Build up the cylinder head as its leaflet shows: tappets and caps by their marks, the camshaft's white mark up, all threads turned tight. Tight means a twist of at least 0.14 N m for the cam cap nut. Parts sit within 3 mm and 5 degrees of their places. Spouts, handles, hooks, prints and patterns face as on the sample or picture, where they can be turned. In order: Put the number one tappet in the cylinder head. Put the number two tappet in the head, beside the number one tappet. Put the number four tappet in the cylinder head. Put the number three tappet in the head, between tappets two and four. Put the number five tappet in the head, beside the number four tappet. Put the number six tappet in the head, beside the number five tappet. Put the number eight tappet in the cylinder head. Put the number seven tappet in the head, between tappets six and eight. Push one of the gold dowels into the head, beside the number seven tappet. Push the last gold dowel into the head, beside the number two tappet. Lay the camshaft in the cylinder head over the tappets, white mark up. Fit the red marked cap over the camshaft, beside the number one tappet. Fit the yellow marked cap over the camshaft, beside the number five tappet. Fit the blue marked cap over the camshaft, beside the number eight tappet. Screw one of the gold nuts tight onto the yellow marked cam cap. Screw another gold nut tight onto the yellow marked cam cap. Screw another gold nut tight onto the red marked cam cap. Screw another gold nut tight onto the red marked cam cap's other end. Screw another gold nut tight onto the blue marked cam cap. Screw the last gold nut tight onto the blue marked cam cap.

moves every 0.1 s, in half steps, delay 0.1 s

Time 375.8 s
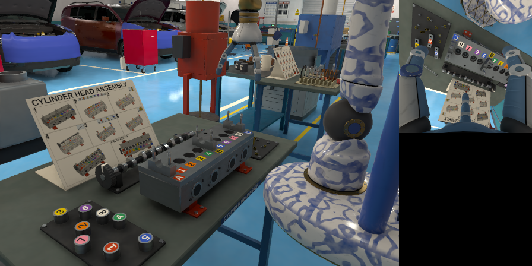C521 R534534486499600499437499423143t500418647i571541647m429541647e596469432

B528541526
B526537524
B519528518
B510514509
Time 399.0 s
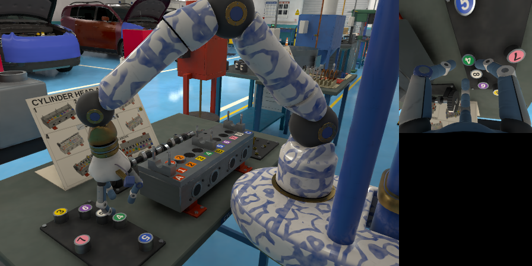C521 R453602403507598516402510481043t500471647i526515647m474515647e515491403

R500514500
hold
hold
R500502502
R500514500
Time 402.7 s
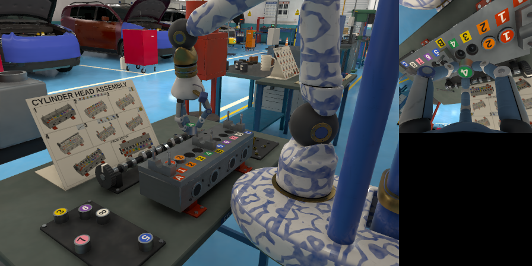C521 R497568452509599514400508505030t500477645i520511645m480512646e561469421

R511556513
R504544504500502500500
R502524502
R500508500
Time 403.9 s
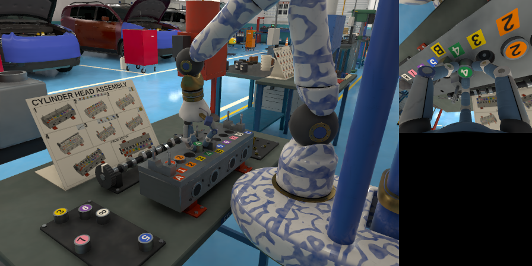C521 R501584457510599514401509510030t500477645i520511645m480512646e552470422

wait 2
R500498498t500506498i492496497m508495497
Rt500501500i499500500m501500500
R500498498t500499500i501500500m499500500
R498500498t500498500i501501500m499501500
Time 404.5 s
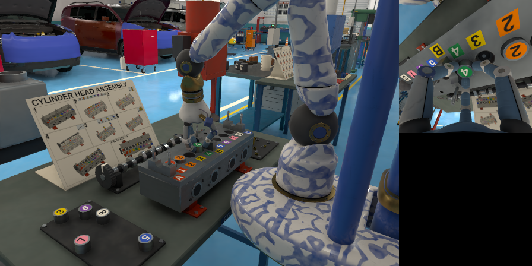C521 R500584457510599514401509510032t500476646i521512646m479513646e552471422

Rt500498499i502501499m499501499
Rt500498500m498501500
Rt500498500i503501500
Rt500498501i503502501m497501501
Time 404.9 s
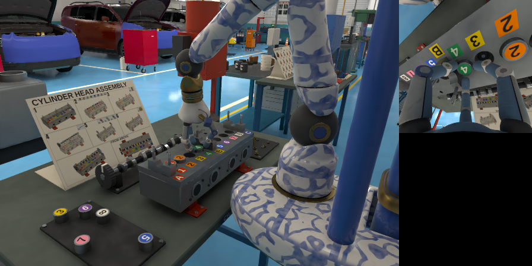C521 R500585456510599514401509510037t500474646i523513645m477514646e552471422

R500494500t500498501
R500470498t500498501
R493446493
R470442479500502500500t500499500
R442452468
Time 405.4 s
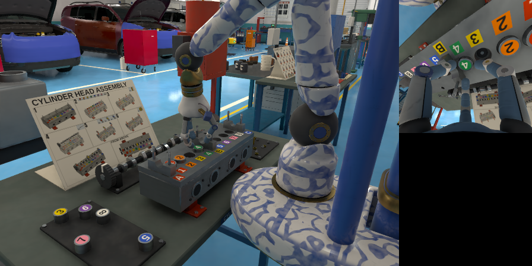C521 R500579456510599514401509509041t500472647i525514646m475514647e556470422

R421470456498502500500
R408488450496502502500e438514485
R404498448496504504500
R404502446496504504500
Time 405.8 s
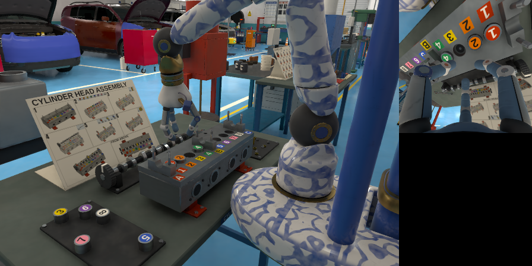C521 R484572447510599512401508511042t500471646i525514646m475514647e548471420

R404504446494504505500
R404504446494504505500
R404506446496504504500
R404508446497504506500
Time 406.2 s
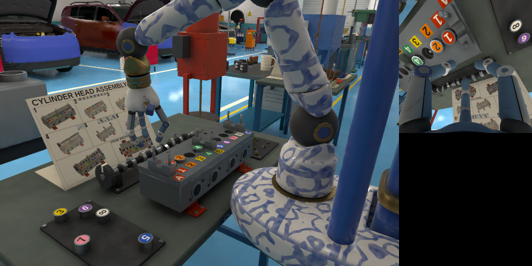C521 R464572435508599509401507514042t500471646i525514646m475514647e533477417

R402510447497504506500
R404514448495504507500
R404520448494504505500
R404526448494504505500
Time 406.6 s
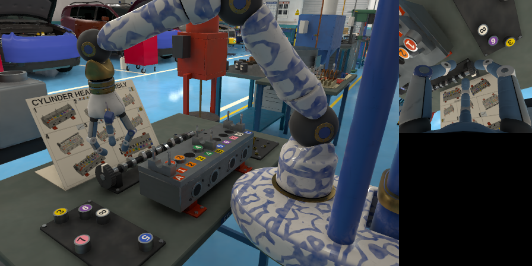C521 R443574424506600507402504517042t500471646i525514646m475514647e518487413

R406534450497506506500
R410546452497506506500
R421564458495504507500
R436580467494504505500
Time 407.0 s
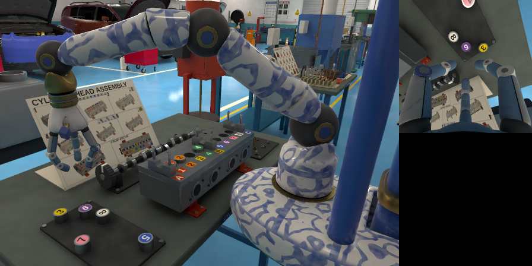C521 R424581412504600504402503520042t500471646i525514646m475514647e502504410

R460586482496504504500
R481584494496502504500
R494570501496502504500
R498552502
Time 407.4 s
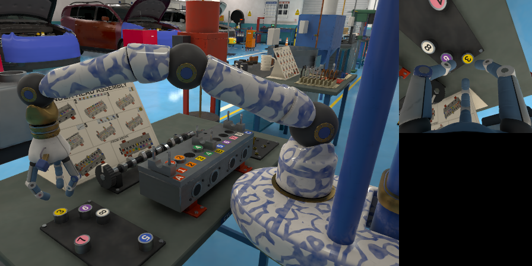C521 R415598407502600501403502523042t500471646i525514646m475514647e493519409

R500528500
hold
hold
hold
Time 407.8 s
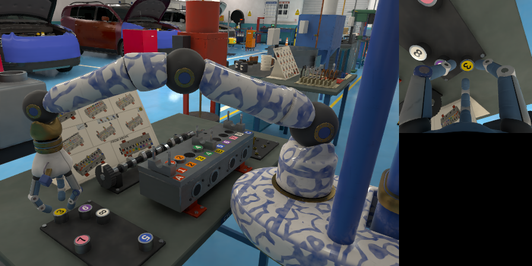C521 R414606407501600500403501523042t500471646i525514646m475514647e493521409

R496514502500502502500
R494528505500504502500
R496532502
R498526500t500502500i498499500m503498500
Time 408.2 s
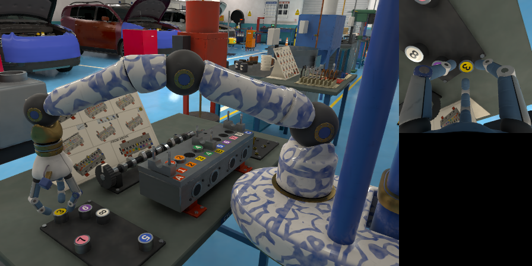C521 R414609408500600500403500525042t500471646i525514646m475514647e492522410

R500516500t500508500i493496500m505497500
R500508500t500507500i492496500
Ri496498500m505497500
Rt500502499i497499499m504498499
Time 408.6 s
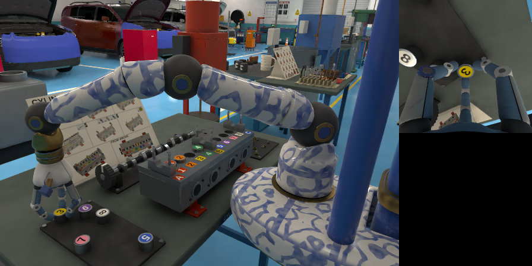C521 R413612408500600500403500525033t500476647i521512647m478512647e491524410

Rt500507497i491495496m511494495
Rt500512495i485491492m516491492
R500496500t500510496i487493494m513493494
R502472502i488493494
R506444503
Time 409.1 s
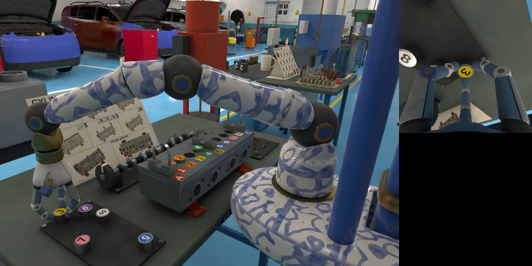C521 R413612408500600500403500525030t500478646i520511646m480511647e491524410

R526422513500504500500
R547416523500506498500t500510496i487493494m513493494e542414501
R566420533500506498500t500511495i485492493m515492493e557402504
R577428538500506500500t500513495i484491492m517491492e565404509
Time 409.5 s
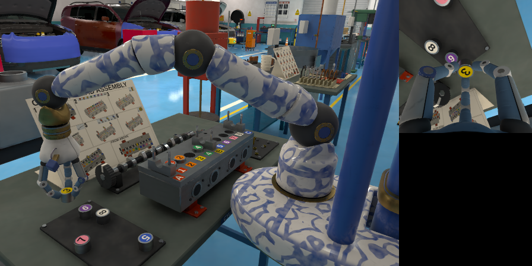C521 R420596411500600500404500528030t500478646i520511646m480511647e497512410

R583434541500508500500t500513494i483490491m517490491e570412512
R585438543500508498500e572420514
R585442543500506498500
R587446545500506498500
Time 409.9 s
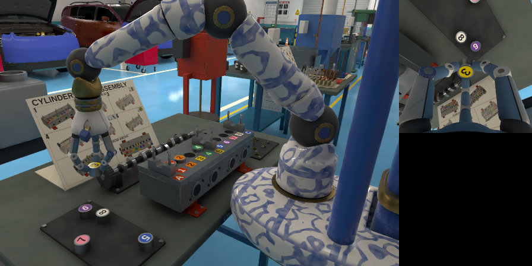C521 R437582420499600499405499533030t500478646i520511646m480511646e512492412

R589448544500508498500
R591448544500508498500
R591450544502506498500
R592454546502506498500
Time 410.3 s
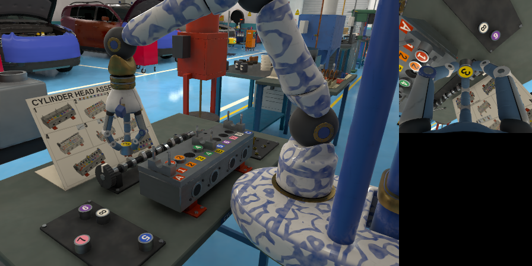C521 R456571429499600499407499537030t500478646i520511646m480511646e529479416

R592458548500506496500
R594462548500506496500
R596470548500508498500
R598482548500508498500
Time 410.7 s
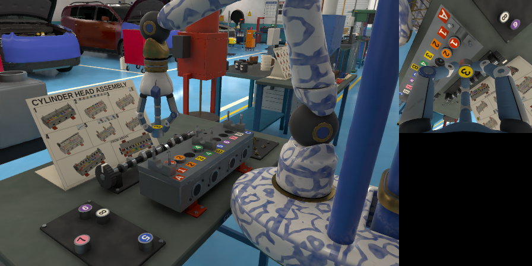C521 R475563439499600499409500541030t500478646i520511646m480511646e548471420

R591510544502506498500
R579538540502506498500
R549562527500506498500
R521574512500506498500
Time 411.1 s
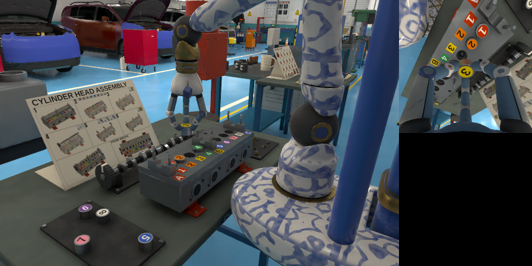C521 R493567448499600499411499546030t500478646i520511646m480511646e563469421

R506568503
R502550500500502500500
R502526500500502500500
hold
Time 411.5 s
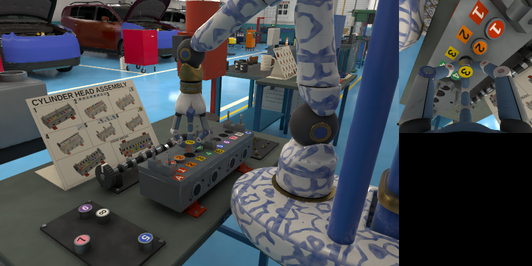C521 R495580448500600499412500548030t500478646i520511646m480511646e557470422

Rt500511496i485492493m515492493
Rt500508497i488493495m512494495
R498500500
R498504500500502500500i488493494
R500510500500504500500
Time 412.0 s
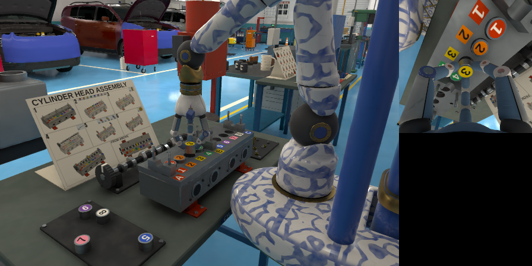C521 R495580448500600499413500548030t500478646i520511646m480512646e556470422

R500514500
R500516500
R500516500
R500516500
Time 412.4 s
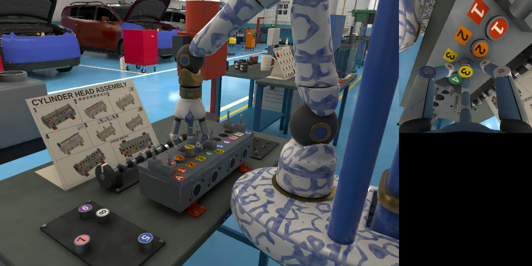C521 R495583448500600499413500550030t500478646i520511646m480512646e554470422

Rt500510496i487493494m513493494
Rt500509496i488493494m512493494
hold
R500500500
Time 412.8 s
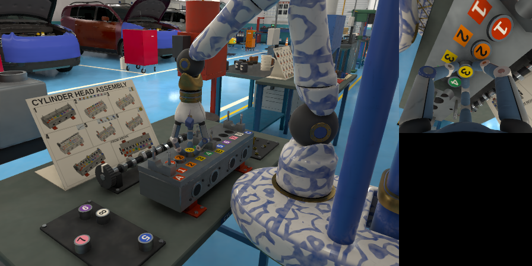C521 R495585448500600499413500550030t500478646i520511646m480512646e552470422

Rt500507497i491495496m509495496
R500498500t500502499i497498499m503498499
R500494500t500499500i501500500m499500500
Rt500499500i501501500m499501500
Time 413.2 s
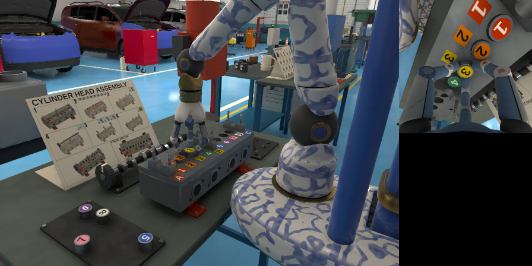C521 R495585448500600499413500550032t500477646i521512646m479512647e552470422

Rt500498500i501501500m499501500
Rt500498500i502501500m498501500
Rt500497500i503501500m497502500
Rt500497500i502501500
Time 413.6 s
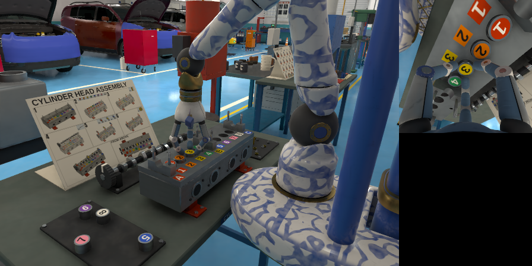C521 R495585448500600499413500550036t500474646i523513646m477513647e553470422

Ri502501500
R500496500500502500500t500498500i501501500m499501500
R500472498500508500500i501501500
R499448494502516500500
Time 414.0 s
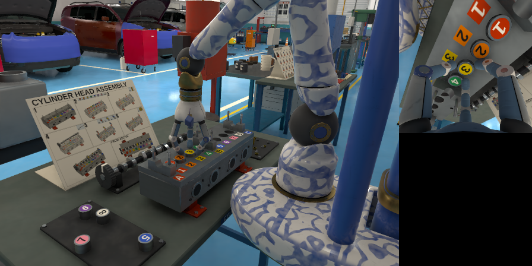C521 R495584448500600499414500551042t500471646i525514646m475515647e553470422

R491434471504528498500
R480434444504540498500
R467448419506548497500
R463466403506552499500
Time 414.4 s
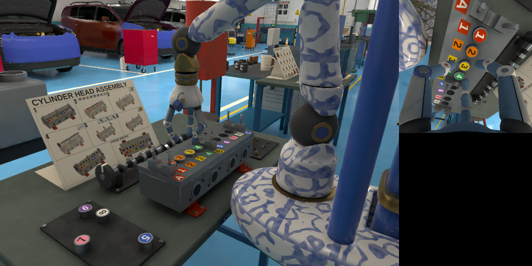C521 R492570440501600502428499570043t500471646i525514646m475515647e560469421

R460480394506554499500
R460490394504554500500
R460498394504552500500
R460504394506552501500
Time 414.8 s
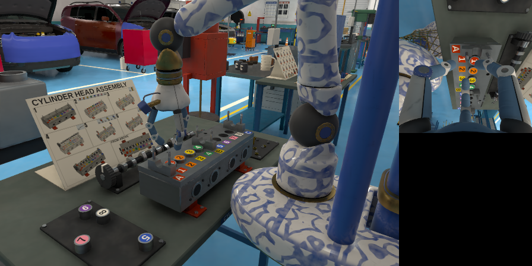C521 R484567418504600506460496591043t500471646i525514646m475515647e557469417

R460516394506554501500e445516460
R462530398506552503500e440520452
R463552405506552503500e438526449
R469570421506552503500e438532447
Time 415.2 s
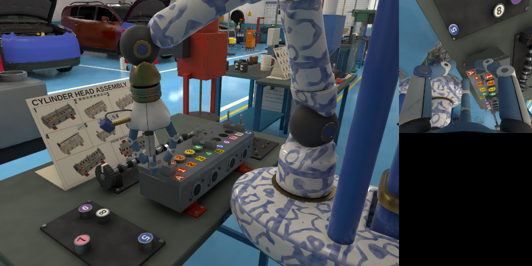C521 R476571396507599510497490599043t500471646i525514646m475515647e545473409

R477590442506552503500
R486602463507552505500
R494602483507548505500
R500592496505542506500
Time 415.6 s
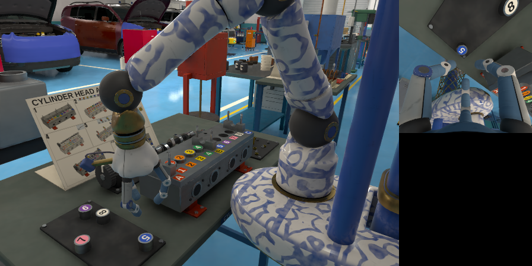C521 R472591385509599513534485593043t500471646i525514646m475515647e532481398

R500574502504532504500
R500552502502522504500
R500528500
hold
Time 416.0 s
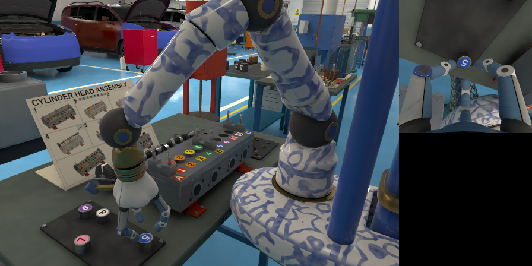C521 R472605384510598514553483583043t500471646i525514646m475515647e524487392

R500500502500500500500
R500500502
R500502502
R500514500500502500500
R498528500500504500500
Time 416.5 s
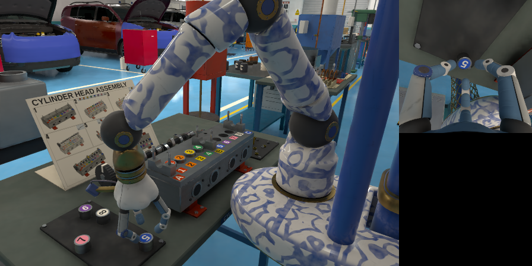C521 R472605385510599514553483583043t500471646i525514646m475515647e524488391

R498532500
R500528502t500502500i498499500m503498500
R500516502t500508500i493496500m504497500
R500506500t500510500i492495500m504497500
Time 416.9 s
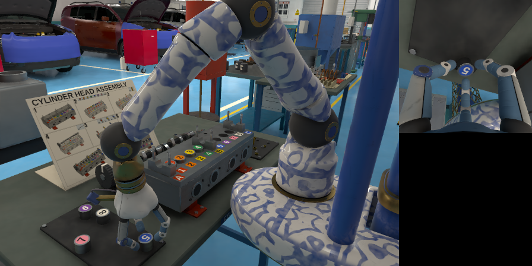C521 R471612385510598514555483582042t500471646i525514646m475515647e521491390

Rt500504500i496498500m505497500
R500500500i497499499m504498499
Rt500506497i490494495m511494495
Rt500512495i484491492m516491492
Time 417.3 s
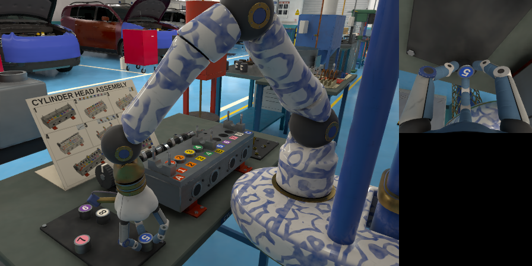C521 R471612385510599514555483582032t500477647i521512647m479513647e520491389

R500496500t500509496i487493494m513493494
R500472500
R500444500500498500500
R502428502498486500500
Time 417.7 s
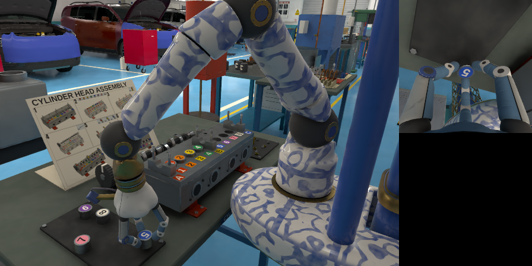C521 R471609385510599514555483582030t500478646i520511646m479512646e521490390

R502424502496472498500t500509496m513492494
R500412500494460497500t500511495i485492493m515491493
R498400500491452495500t500512495i483491492m516490492
R500394502492448497500t500513494i483491491m517490491
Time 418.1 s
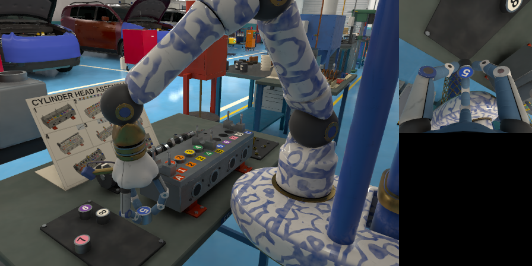C521 R471591385508599512534486593030t500478646i520511646m479512646e529483396

R500392502492448497500
R500390502492448497500
R500390502494448497500
R503392506494448499500
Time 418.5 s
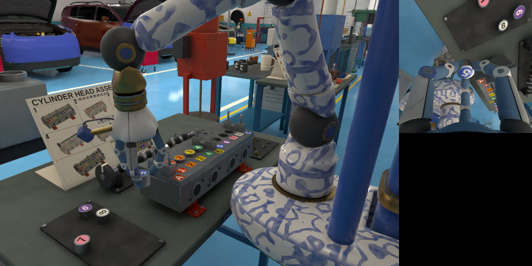C521 R471568385505600508496492600030t500478646i519511646m479512646e539476404

R505394511494446499500
R516406534494448499500
R527422559494446499500
R537450580494446499500
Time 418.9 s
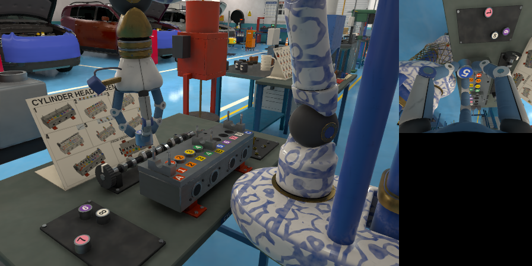C521 R473546390503600505458497591030t500478646i519511646m479512646e548472410

R543476594494446501500
R545492600496446500500
R545498602496446500500
R545500600496448500500
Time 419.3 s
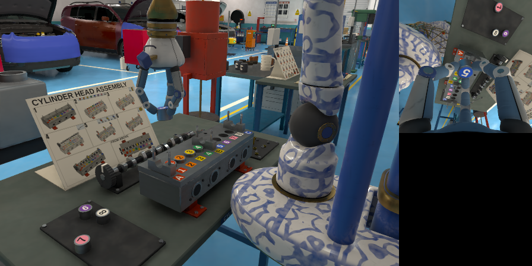C521 R482541410500600501426500567030t500478646i519511646m479512646e562469417

R545500602496448502500
R547500601496446504500
R547500601498446504500
R545500602498446502500
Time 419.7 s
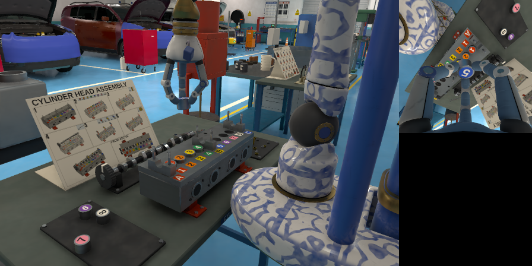C521 R492541431497600496406498533030t500478646i519511646m479512646e573468421

R545500602498446502500
R545502602498446504500
R545504602499446506500
R543514598499446506500
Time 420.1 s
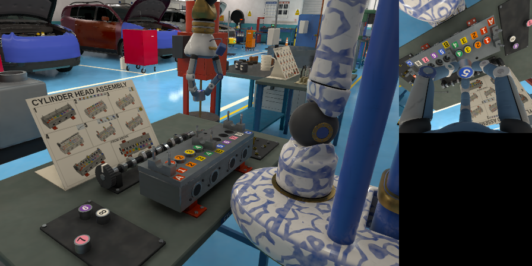C521 R502541452495600493400495494030t500478646i519511646m479512646e578469423

R540532592501446506500
R532560573501446508500
R524584550501446508500
R511600527501448508500
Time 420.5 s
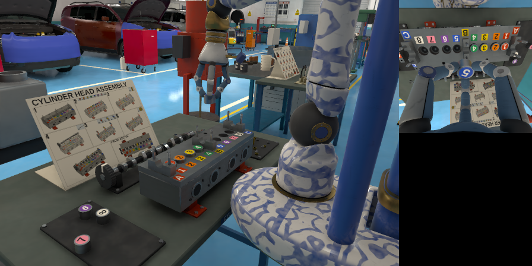C521 R509550469492599489411488456030t500478646i519511646m479512646e575469424

R503606510501448508500
R500600502501452508500
R500588500501458508500
R500568500501470508500
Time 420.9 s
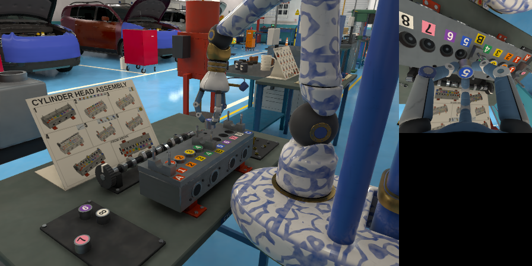C521 R510571472491599485433483428030t500478646i519511646m479512646e563469425

R502550500503480506500e456508501
R502528500502490502500e474504499
R500508500502496500500
Rt500511496i486493494m514491493
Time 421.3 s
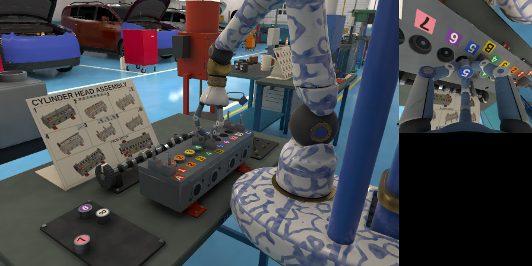C521 R510580472490598485443482420030t500478646i519511646m479512646e553470426

Rt500508497i488495495m512493495
hold
R500504500t500509496
R500508502
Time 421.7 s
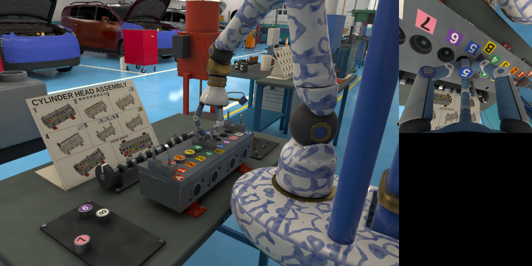C521 R511580472490598486443482419030t500478646i519511646m479511646e554470426

R500516502
R502520500
R500514500
hold
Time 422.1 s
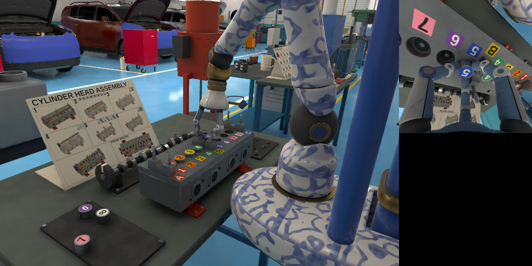C521 R511584472490598485443482420030t500478646i519511646m479512646e551471426

R500500500
hold
Rt500507497i492495496m510495496
R500498502t500502499i497498499m503498499
Rt500499500i500501500m499500500
